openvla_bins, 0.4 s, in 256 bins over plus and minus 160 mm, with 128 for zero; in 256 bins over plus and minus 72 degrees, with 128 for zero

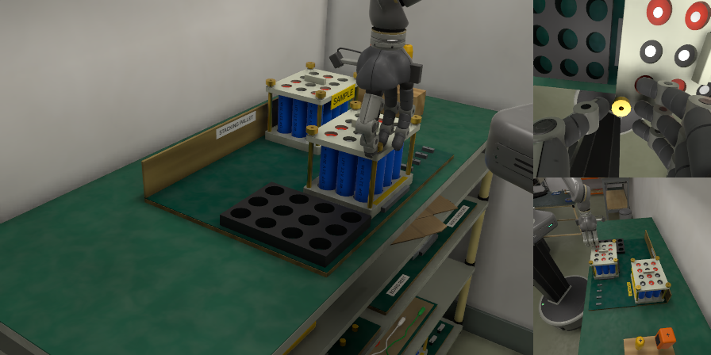R 204 -70 1132, -2 89 45, 53 -37 76, 31, tips 0 -28 176, 30 26 178, 0 26 178, -30 26 178. Base. Camera 623, 2 -89 -45

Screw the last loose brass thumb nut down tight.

127 128 128 130 47 87 51 128 128 128 128 128 128 128 128 128 128 128 128 128 128 128
